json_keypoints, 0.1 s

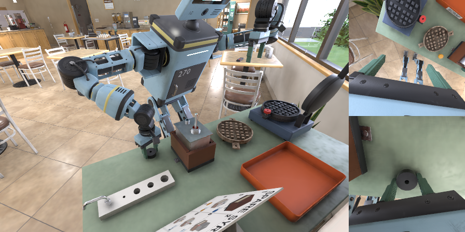R 279 -438 16, 0 0 -100, 8 -100 0, 51. L 399 166 358, 0 1 -100, 0 -100 -1, 110. Base. Camera 759 -692 555, -64 54 -54, 66 75 -3
{"right": {"points": [278.9, -437.9, 136.1, 276.1, -402.2, 16.1, 282.0, -473.0, 16.0]}, "left": {"points": [398.8, 164.9, 477.9, 398.9, 100.7, 357.5, 398.9, 230.7, 358.4]}, "base": [0.0, 0.0, 0.000]}

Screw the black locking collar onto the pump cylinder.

{"right": {"points": [278.8, -437.8, 141.6, 276.4, -407.2, 21.6, 281.6, -468.0, 21.5]}}
